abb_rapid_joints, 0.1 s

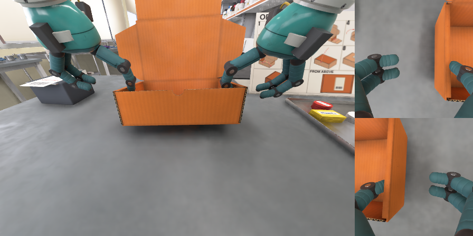R joints 114 68 -110 126 -107 52 -2, 450 -159 85, 34 12 -93, 3 -99 -11, 58, tips 0 -44 134, 12 30 130, -12 30 130. L joints 89 66 -77 124 -113 77 -12, 464 170 92, 38 0 -92, -5 -100 -2, 76, tips 0 64 138, 12 -29 130, -12 -29 130. Torso joints 470. Base. Head 0 34. Camera 196 0 189, 83 0 -56, 0 -100 0
T_ROB_R: MoveAbsJ [114.3,68.2,-109.6,126.1,-107.2,51.6,-2.1], vmax, fine, tool0;
T_ROB_R: g_MoveTo 57.6;
T_ROB_R: Set_thumb [0.0,-44.5,134.1];
T_ROB_R: Set_index [11.5,30.1,130.4];
T_ROB_R: Set_middle [-11.5,30.5,130.3];
T_ROB_L: MoveAbsJ [89.2,66.5,-76.6,124.4,-112.5,77.1,-11.7], vmax, fine, tool0;
T_ROB_L: g_MoveTo 76.0;
T_ROB_L: Set_thumb [0.0,64.0,137.9];
T_ROB_L: Set_index [11.5,-29.3,129.7];
T_ROB_L: Set_middle [-11.5,-29.0,129.6];
Set_torso [470.2];
Set_base [0.0,0.0,0.0];
Set_head [-0.1,34.4];

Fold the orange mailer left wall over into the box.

T_ROB_R: MoveAbsJ [112.0,69.5,-110.8,128.1,-111.0,51.6,0.1], vmax, fine, tool0;
T_ROB_R: g_MoveTo 42.4;
T_ROB_R: Set_thumb [0.0,-13.7,122.4];
T_ROB_R: Set_index [11.5,30.4,130.2];
T_ROB_R: Set_middle [-11.5,30.8,130.2];
T_ROB_L: MoveAbsJ [87.1,67.4,-78.0,126.0,-115.2,77.7,-10.5], vmax, fine, tool0;
T_ROB_L: g_MoveTo 61.0;
T_ROB_L: Set_thumb [0.0,32.4,134.3];
T_ROB_L: Set_index [11.5,-29.1,129.6];
T_ROB_L: Set_middle [-11.5,-28.9,129.4];
Set_head [0.0,34.3];
